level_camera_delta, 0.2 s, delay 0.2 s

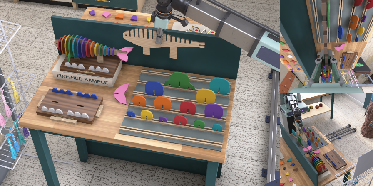R 41 1126 1459, -13 99 3, -25 0 -97, 6. Base. Camera 1384, -3 70 71, 100 4 0

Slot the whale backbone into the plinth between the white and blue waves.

R390506465500500501494 B500500500
